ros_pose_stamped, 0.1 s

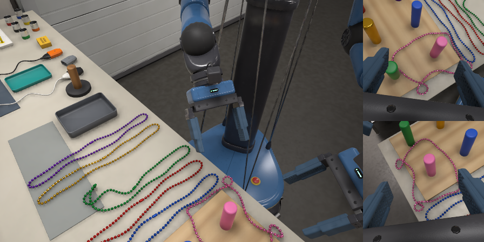R 511 20 204, 56 49 -67, 66 -75 0, 94. L 593 194 204, 34 -66 -67, -89 -45 0, 94. Camera 892 86 662, -63 -27 -73, -39 92 0
right_pose: {position: {x: 0.5113, y: 0.0199, z: 0.2040}, orientation: {x: -0.854, y: -0.324, z: -0.380, w: 0.142}}
right_gripper: {position: 0.0935}
left_pose: {position: {x: 0.5934, y: 0.1943, z: 0.2040}, orientation: {x: 0.780, y: -0.477, z: 0.345, w: 0.212}}
left_gripper: {position: 0.0940}

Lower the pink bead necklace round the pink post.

right_pose: {position: {x: 0.5092, y: 0.0155, z: 0.2337}, orientation: {x: -0.849, y: -0.339, z: -0.378, w: 0.149}}
left_pose: {position: {x: 0.5960, y: 0.1998, z: 0.2337}, orientation: {x: 0.771, y: -0.491, z: 0.342, w: 0.218}}
